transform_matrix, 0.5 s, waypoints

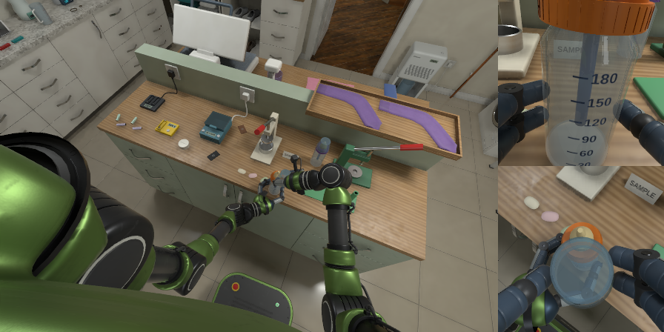R 527 39 215, 45 37 -81, 63 -77 0, 43, tips 0 -30 145, 12 29 147, -12 31 147. L 565 75 48, 97 -18 -19, -18 -98 0, 50, tips 0 34 145, 12 -33 146, -12 -33 146. Base. Camera 98 25 948, 50 19 -85, 35 -94 0
right matrix: 0.630 0.632 0.451 0.527 0.513 -0.775 0.370 0.039 0.583 -0.002 -0.812 0.215; gripper: 0.043; thumb: 0.000 -0.030 0.145; index: 0.012 0.029 0.147; middle: -0.012 0.031 0.147
left matrix: 0.188 -0.179 0.966 0.565 -0.031 -0.984 -0.176 0.075 0.982 0.003 -0.191 0.048; gripper: 0.050; thumb: 0.000 0.034 0.145; index: 0.012 -0.033 0.146; middle: -0.012 -0.033 0.146
base: 0.000 0.000 0.000

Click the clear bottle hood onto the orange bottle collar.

right matrix: 0.628 0.635 0.450 0.556 0.521 -0.773 0.362 0.063 0.578 0.008 -0.816 0.209; gripper: 0.028; thumb: 0.000 -0.017 0.142; index: 0.012 0.019 0.145; middle: -0.012 0.021 0.145
left matrix: 0.188 -0.179 0.966 0.565 -0.031 -0.984 -0.176 0.074 0.982 0.003 -0.191 0.048; gripper: 0.035; thumb: 0.000 0.000 0.133; index: 0.012 -0.004 0.138; middle: -0.012 -0.003 0.136
